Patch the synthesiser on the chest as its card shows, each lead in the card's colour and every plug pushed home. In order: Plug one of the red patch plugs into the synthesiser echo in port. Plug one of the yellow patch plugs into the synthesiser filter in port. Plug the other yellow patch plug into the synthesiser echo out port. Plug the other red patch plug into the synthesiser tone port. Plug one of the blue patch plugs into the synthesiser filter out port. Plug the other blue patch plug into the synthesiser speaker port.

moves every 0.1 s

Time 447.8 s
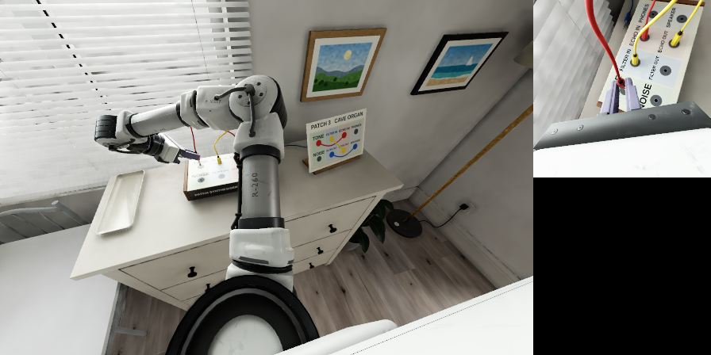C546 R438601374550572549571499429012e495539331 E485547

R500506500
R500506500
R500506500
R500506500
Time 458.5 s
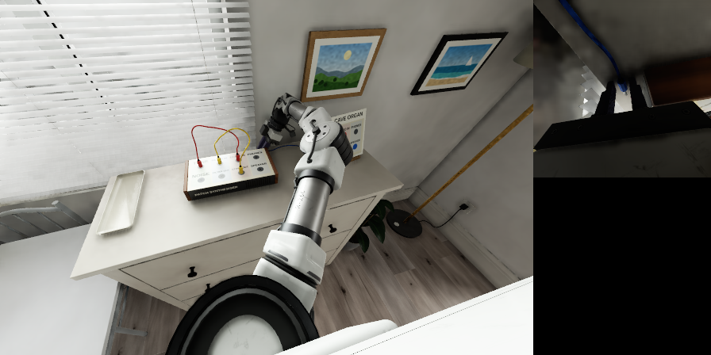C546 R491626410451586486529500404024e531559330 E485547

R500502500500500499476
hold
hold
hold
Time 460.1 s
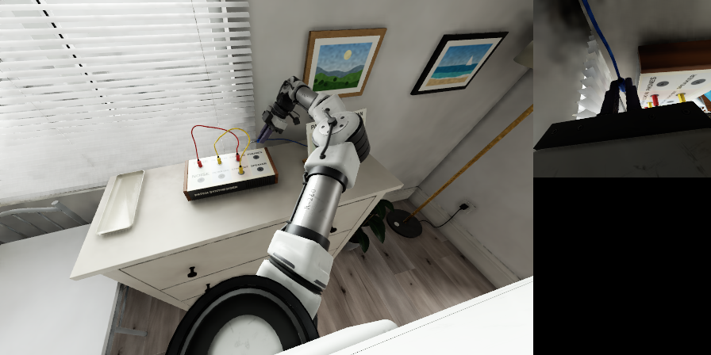C546 R493607409447584491537513408012e535552326 E485547

R507445495512492496500e510471482
R507445494512493492500e510475482
R508446493512495490500e512479481
R509446491512496489500e512481481
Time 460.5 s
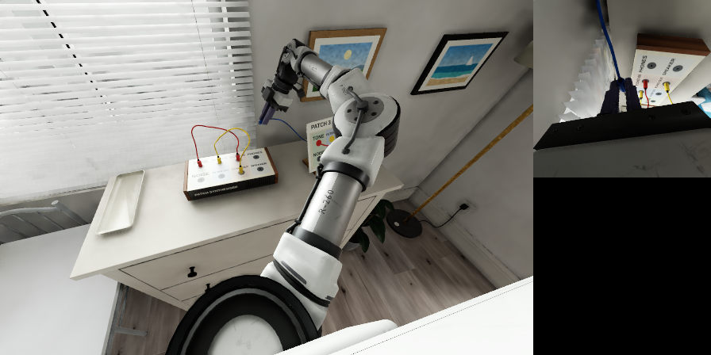C546 R496584406458591502547524415012e540541318 E485547

R509447488512497489500e513483480
R508448485513497488500e514485480
R508454479513497487500e517487478
R507462474513497487500e520491476
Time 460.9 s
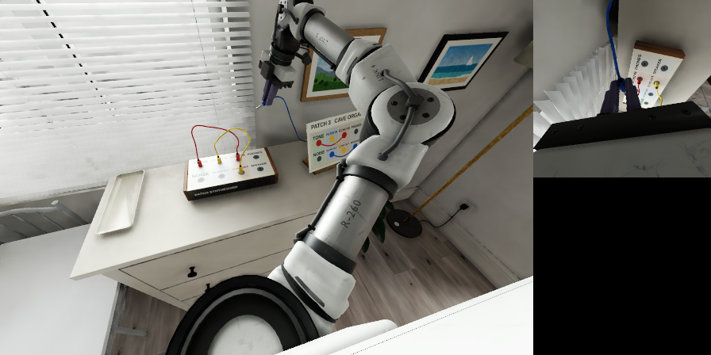C546 R500563399475595518556530422012e546534309 E485547

R506474468513497486500e524495473
R503486464512497486500e526500473
R500501460512497486500e528510476
R498512457512497485500e528521482
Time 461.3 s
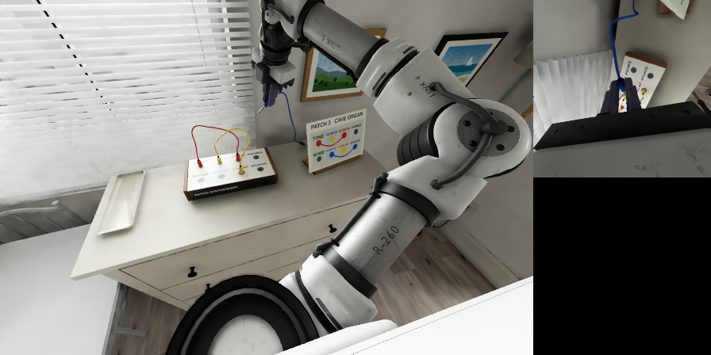C546 R500559383493593536565531431012e557535298 E485547

R495520457512497485500e524524486
R491526458511497485500e519523491
R486532460511497485500e511513493
R482534464511497484500e504500495
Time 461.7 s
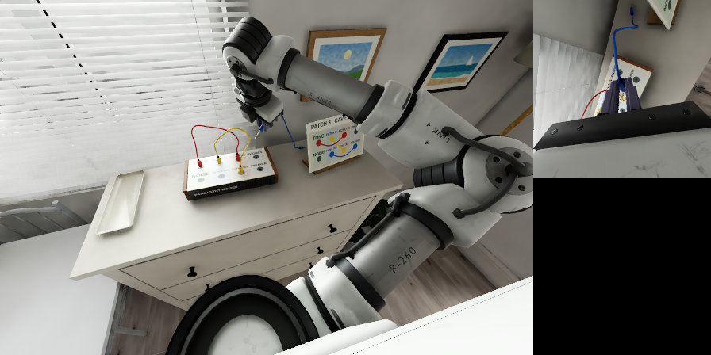C546 R496570366511585552574528439012e565543293 E485547

R479535470510497484500
R475534476510496484500e486493516
R471532484510495484500e477497531
R467530491510495484500e466491538
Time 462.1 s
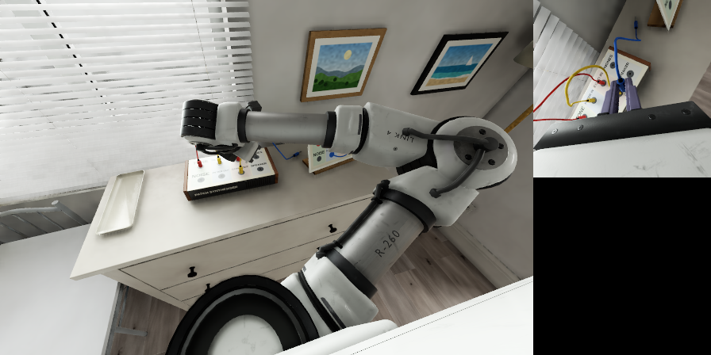C546 R485583358526571565583518447012e560541299 E485547

R465527497509495484500e454485540
R463525500509494484500e449498546
R462522504507495486500e447505545
R464521507506496489500e447504537
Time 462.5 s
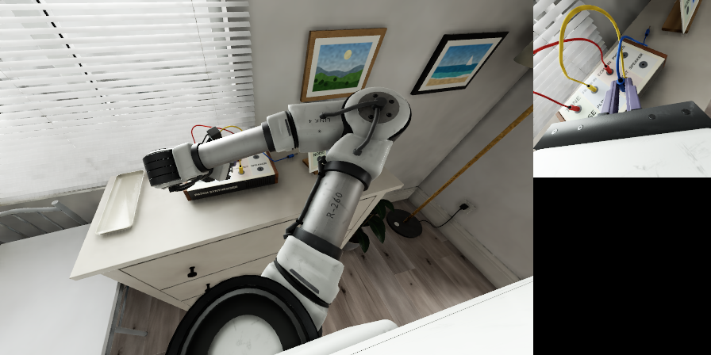C546 R470594358535556575589505454012e539538317 E485547

R469517508504497492500e456502526
R476513507502498495500
R483509505
R488506504500499499500
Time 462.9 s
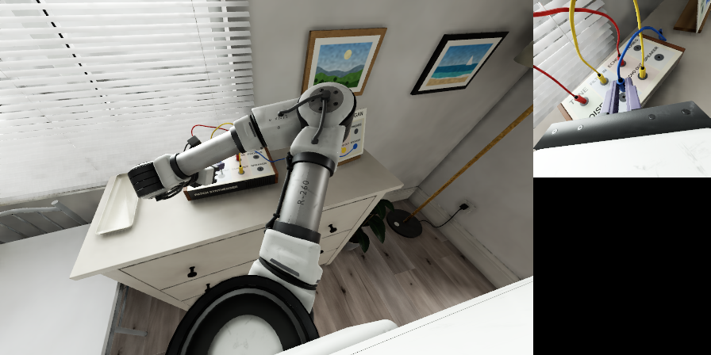C546 R460599361537552577590501456012e524539326 E485547

R494503502
hold
hold
hold
hold
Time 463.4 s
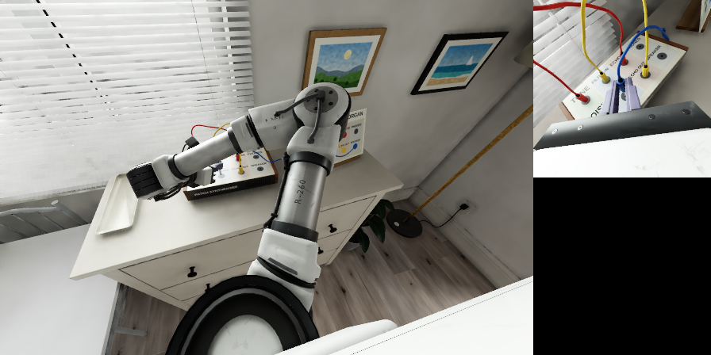C546 R459599361537551578590500457012e523540326 E485547

hold
R500501500
R499502501
R499503501
R500504501500499500500
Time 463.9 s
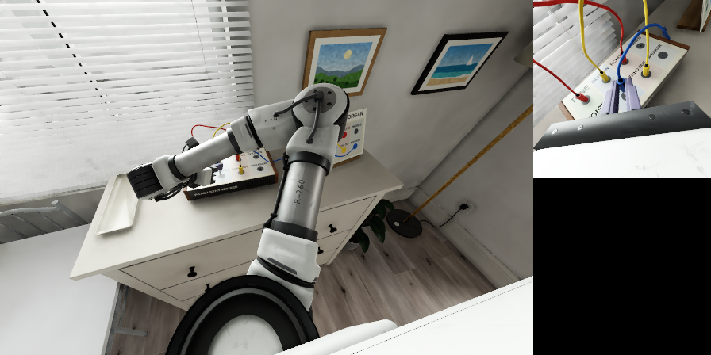C546 R459600362537551578590500457012e522540327 E485547

R500505500
R500506500
R500506500
R500506500
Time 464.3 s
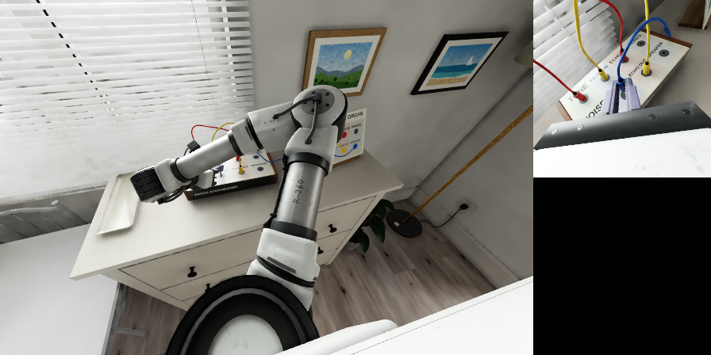C546 R459602362536551578591500458012e522541327 E485547

R500507500
R500507499
R500506499
R500506499
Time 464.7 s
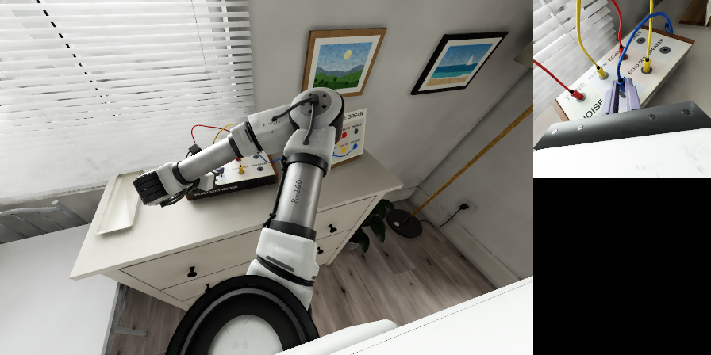C546 R459605362536551578591501458012e522542328 E485547

R500507500
R499507500
R500507499
R500508499
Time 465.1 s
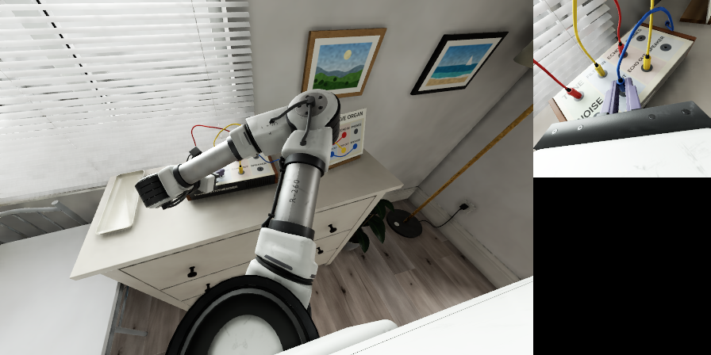C546 R459607362536550579591501458012e521543329 E485547

R500509500499500500500
R500509500
R500509500
R500510500
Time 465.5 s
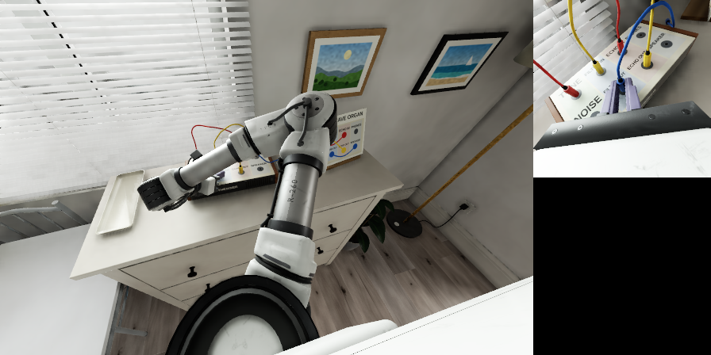C546 R459609362536550579591500458012e520544330 E485547

R500510500
R500511500
R500513500
R500516500498500500500
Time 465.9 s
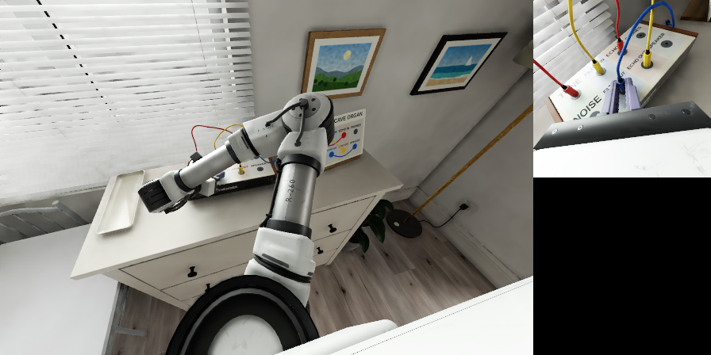C546 R459609362537548580590501457012e519545331 E485547

R500518500
R499502502499500500500
hold
hold
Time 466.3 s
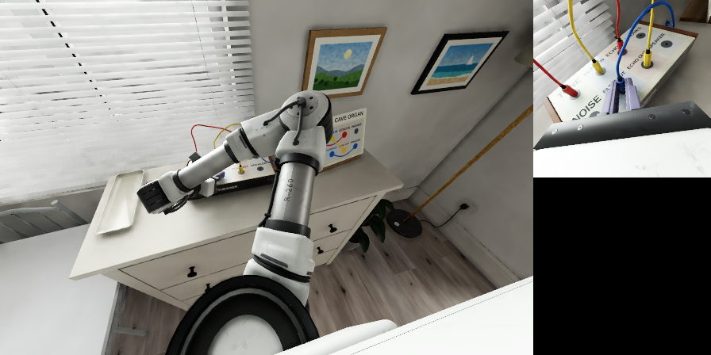C546 R459609362538547580590500457012e518544330 E485547

hold
hold
R499499501
R499498501
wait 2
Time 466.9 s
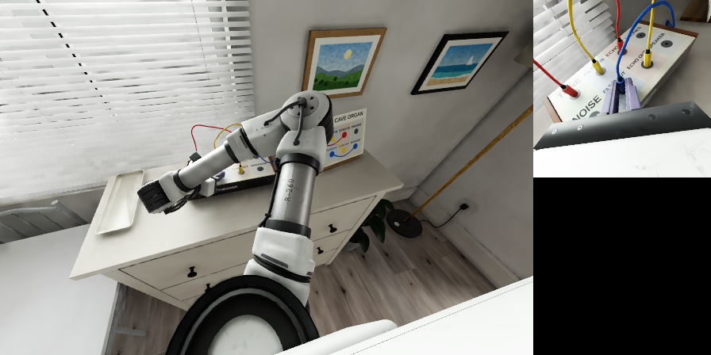C546 R459610362538548579590500457012e518544330 E485547

R500500500500500500500
hold
hold
hold
R500500500500500500516
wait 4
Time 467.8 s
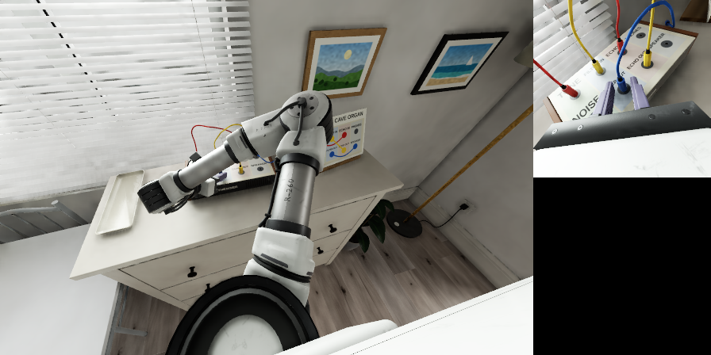C546 R459609362538548579590500457028e518544330 E485547

hold
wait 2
R497492491499500501500
R494486483498502502500
R495485480494506503500
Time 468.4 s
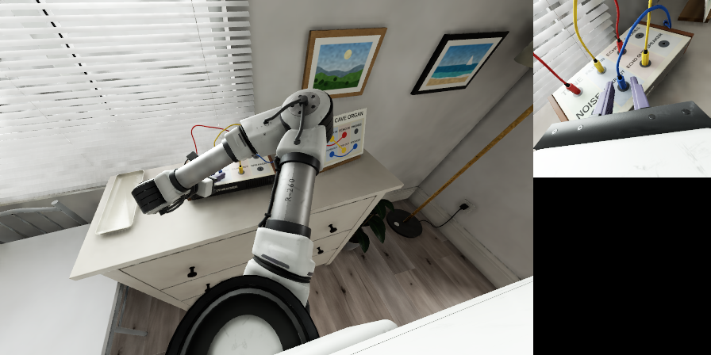C546 R458607358538549578590501456028e518543330 E485547

R499490482489510505500
R503495487487515508500e504496497
R506499490487518510500e504493495
R506500491488520511500e506501498
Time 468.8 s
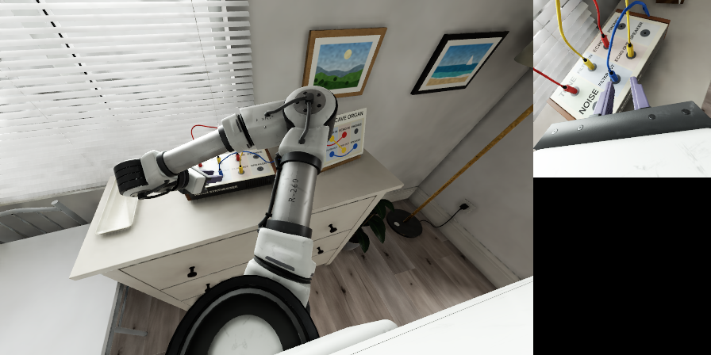C546 R459604352545566561580501440028e519542329 E485547

R507500491490522511514e510508501
R509501492492522512500e512500496
R510502492494521514500e517494491
R510501492495521515500
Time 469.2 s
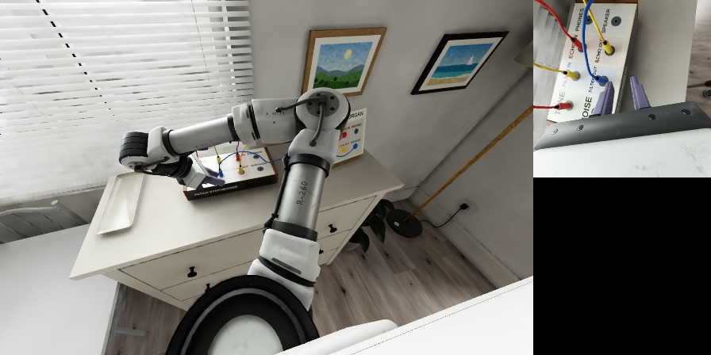C546 R462604349547580537557505418037e524542327 E485547

R511502492496521516500
R511502493498520517500
R512501494499519518500
R512500495500518519500
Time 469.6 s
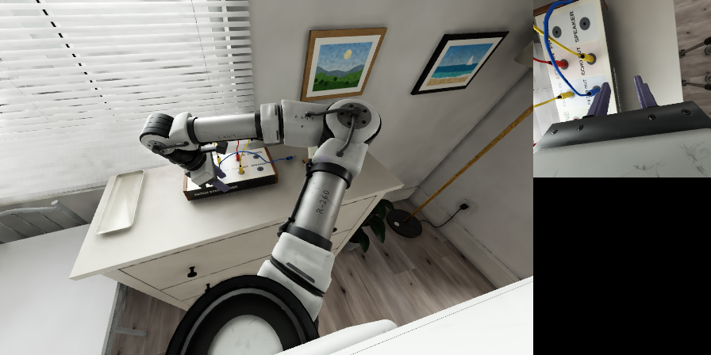C546 R467605346534592522528512405042e537546323 E485547

R513500496501518519500
R513499498503518520500
R513498499504517520500
R513497500505516520500
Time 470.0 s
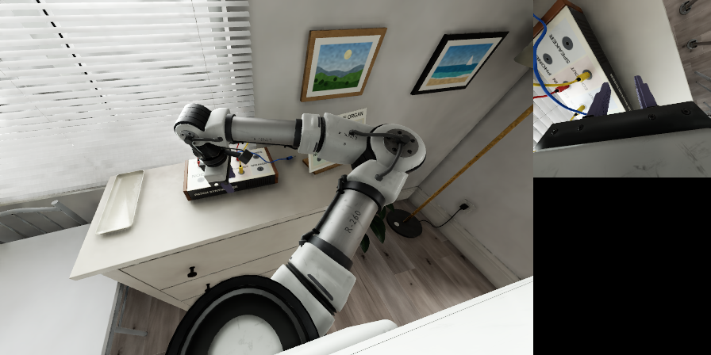C546 R472604345511597519499520402042e554553313 E485547

R513496502506516519500
R514494504507516519500
R514492506508516519500
R514491508509517518500
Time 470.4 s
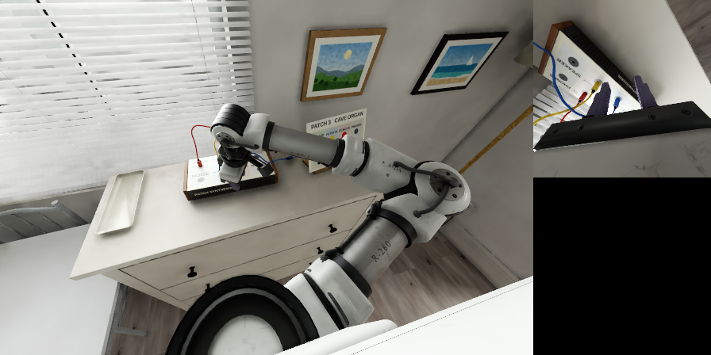C546 R478602346489595529470525408042e568563299 E485547

R515489511509519515500
R516488515508521511500
R517486518506523509500
R518486520505525507500e503496493
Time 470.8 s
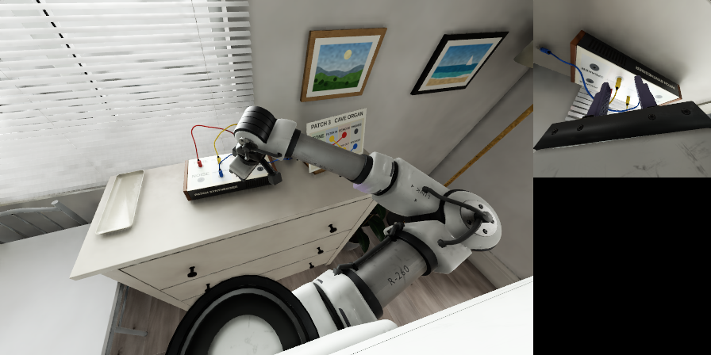C546 R485596352483588544440526425042e574567290 E485547

R519486522504525506500e500495498
R519487524504525505500e498491501
R519489526503526506500
R519491527503526506500
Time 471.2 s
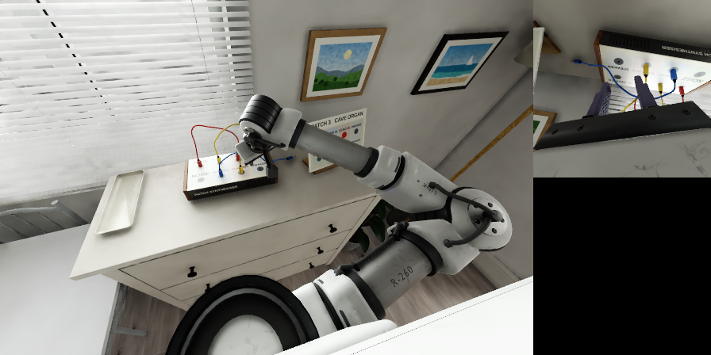C546 R493591362494585553414523454042e574564290 E485547

R519494527502526506500
R520498527502525506500
R520502528501525506500
R520507528500526506500
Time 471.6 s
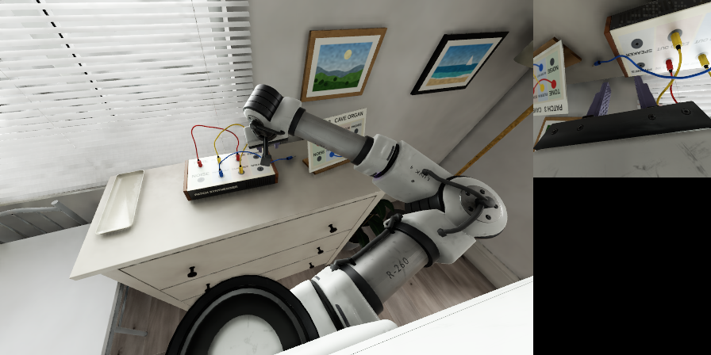C546 R501590373506583555402515489042e572561293 E485547

R520510528500526506500
R519514527500526506500
R519516525499525506500
R517519523498525506500
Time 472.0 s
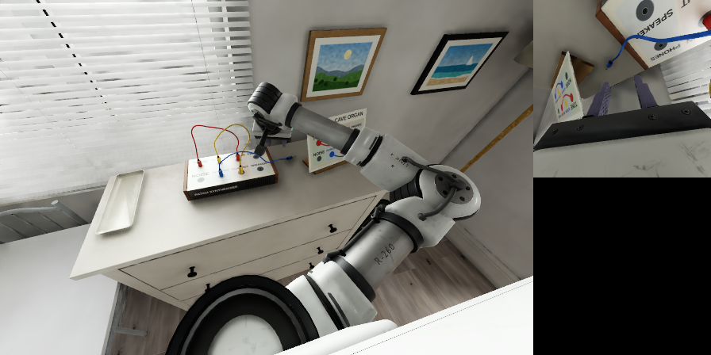C546 R509595384518585549404506526042e568562300 E485547

R516521521497525506500
R514524518496523505500
R512525515496520505500
R508523509497515503500
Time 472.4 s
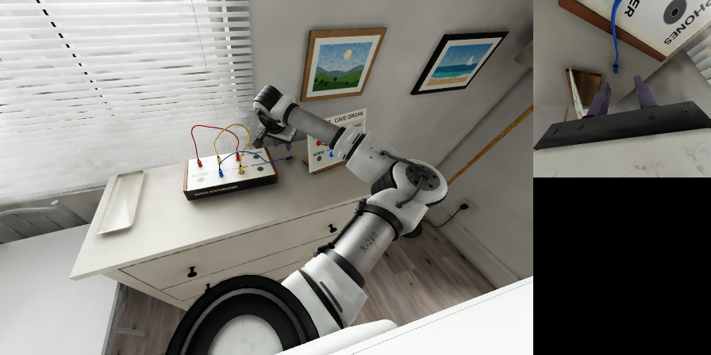C546 R516605392525590537417501556042e563565307 E485547

R504520504498510502500
R501512500499505501500
hold
hold
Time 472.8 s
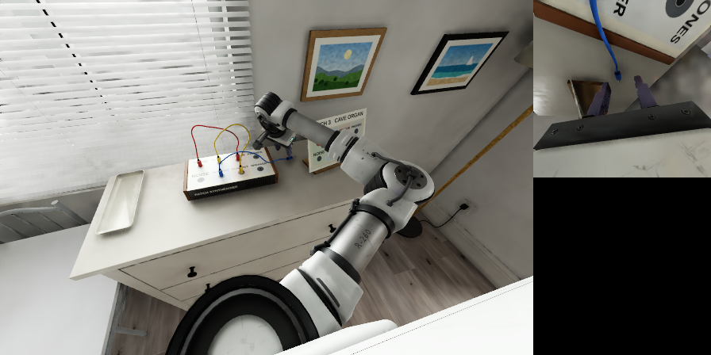C546 R517611393527591532423500564042e562568309 E485547

hold
hold
R504503504501500499492
R509506506502499499500
R512510508505498497500
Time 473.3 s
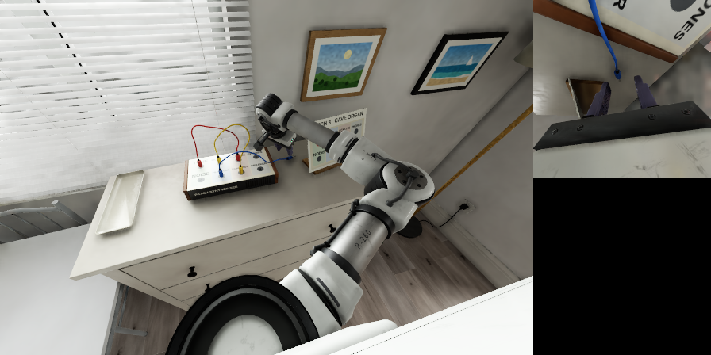C546 R518612394528590534423500563042e563568308 E485547

R513513508508496494500
R510514506509496493500
R507514504508496494500
R504514503506497495500
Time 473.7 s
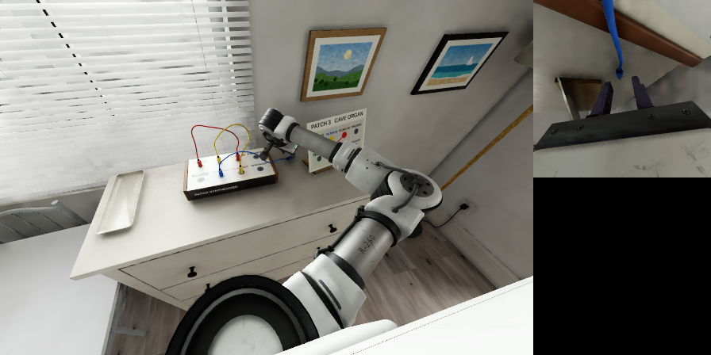C546 R523617397533583545419500559034e566571305 E485547

R503514502504498497500
R502513501
R501510501501500500500
R500505500
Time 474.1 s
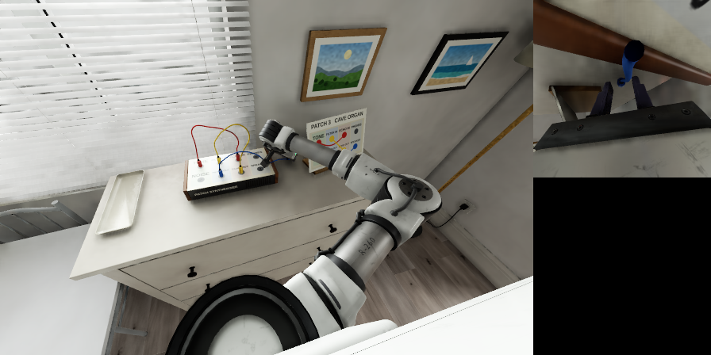C546 R524623398534580549418500558034e566573304 E485547

hold
hold
R500500500500500500465
hold
hold
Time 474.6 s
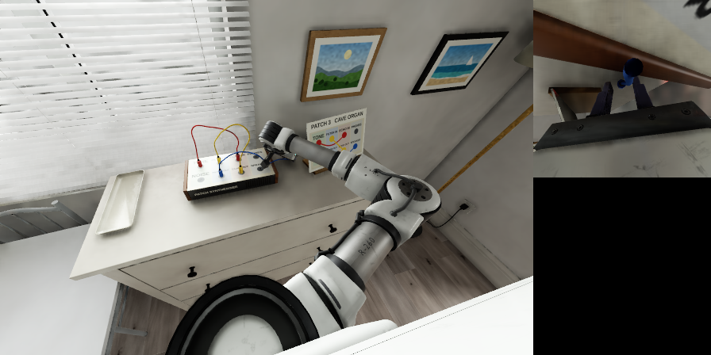C546 R523623398535580549418500558034e566574304 E485547

hold
hold
hold
hold
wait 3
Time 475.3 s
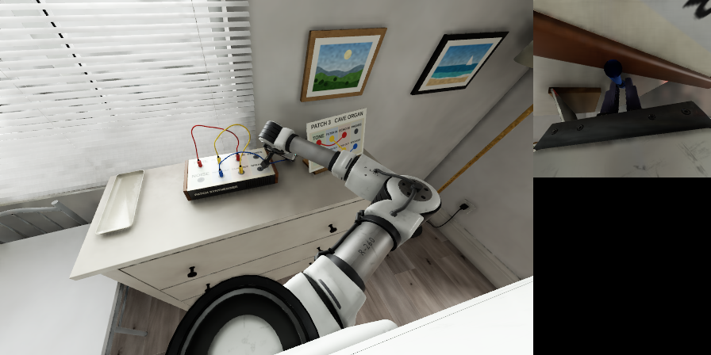C546 R523623398535580549418500558012e566574304 E485547

R500494500501502500500
R499488499501505501500
R497486497501509504500
R496488495501512506500
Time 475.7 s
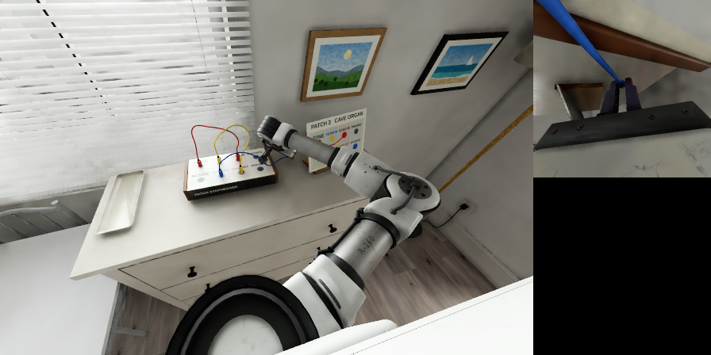C546 R523618397536581547424496565012e566572305 E485547

R492488492500513509500
R487487489498514511500
R483485485497513513500
R481485483497512514500
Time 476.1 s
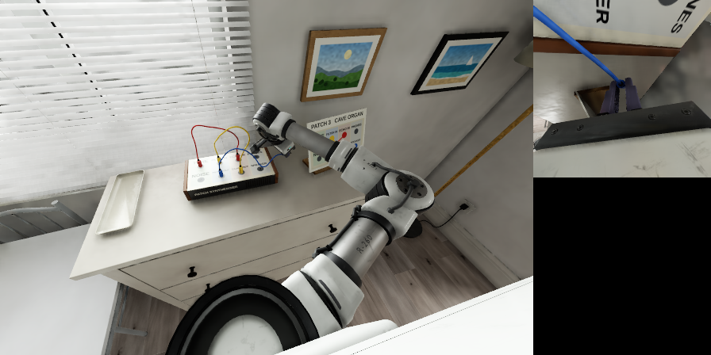C546 R517613392530587538439486578012e564573307 E485547

R480485481496511515500
R479485480496510516500e500501500
R479485480495509516500e503494496
R481486480495509516500e503493495
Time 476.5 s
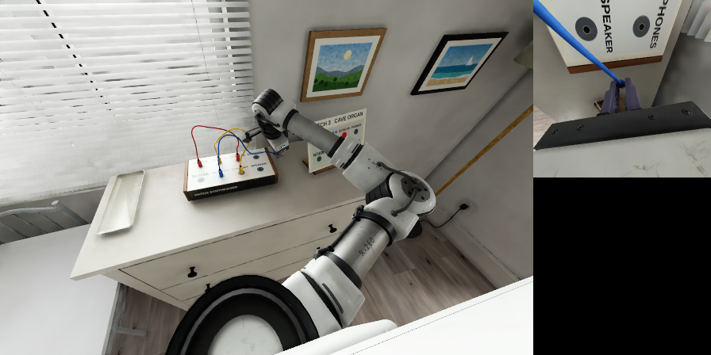C546 R508607383514594530455479587012e565573306 E485547

R483487481494508516500e504501495
R485488483494508516500e504509496
R486489484494508516500
R487491485494507516500
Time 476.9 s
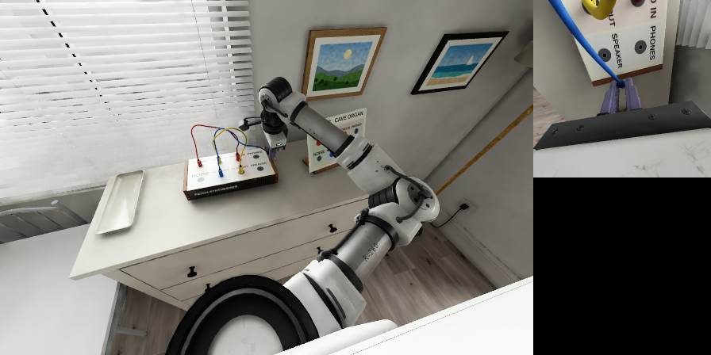C546 R502601376495598521471478593012e566574305 E485547

R489491488494507517500
R490491490493507517500
R491492492493508516500
R491493494493508516500
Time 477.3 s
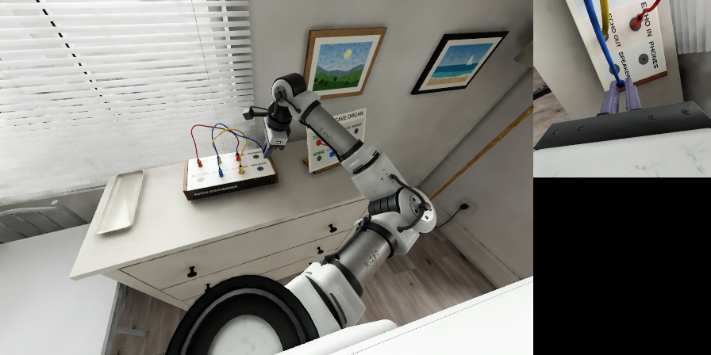C546 R498598372473595514487482597012e568580303 E485547

R492494496493507516500
R492495498493507516500
R493496499492508515500
R494498499492508514500
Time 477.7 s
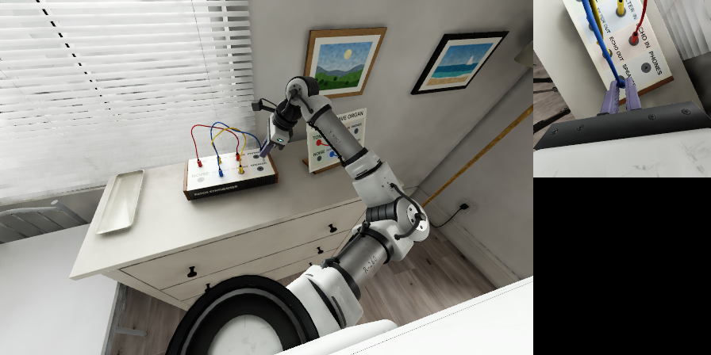C546 R495596371454588508501491600012e568586302 E485547

R494501499493507513500
R495504499494505510500
R497507498495504507500
R497509497497502504500
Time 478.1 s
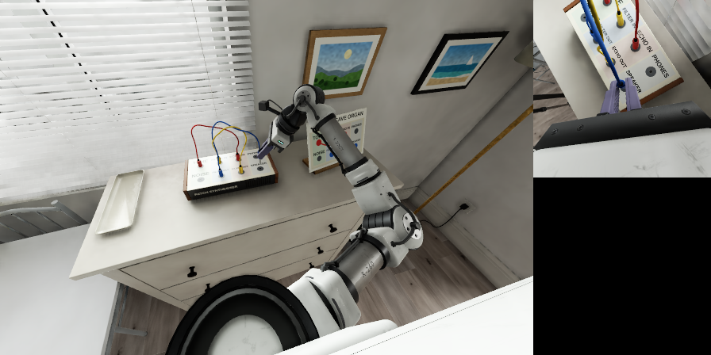C546 R493598371443582505509500600012e568592300 E485547

R498506497
hold
R500500500500500500500
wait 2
R501501500
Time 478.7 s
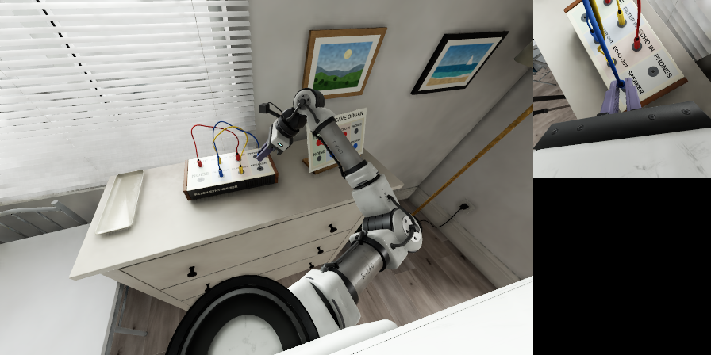C546 R493599370442581505509501600012e568594299 E485547

R502503500
R502504500
R502505500
R502505500
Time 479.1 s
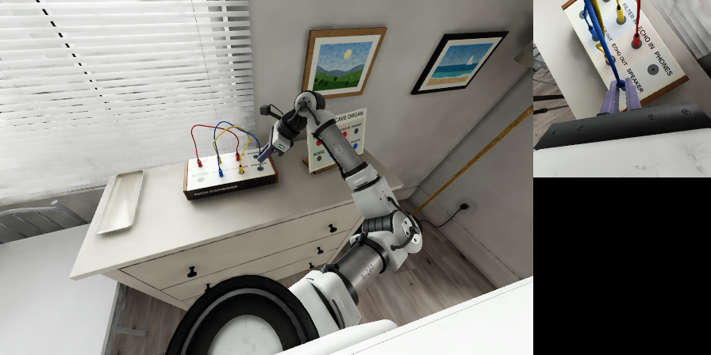C546 R494601370442581505509500600012e568595299 E485547

R501506500
R500506500
R500506500
R500505500
